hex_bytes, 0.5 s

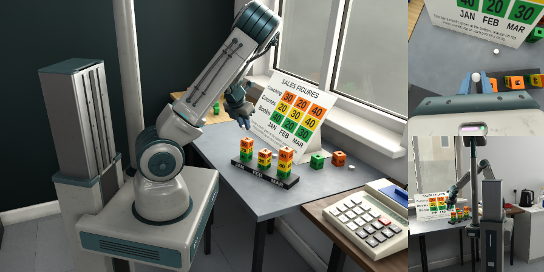R 160 501 1148, 32 89 34, 72 1 -70, 21. Base. Camera 1414, 0 43 90, 100 0 0

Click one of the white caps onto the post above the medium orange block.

69A9886BB800800800FF6800800800
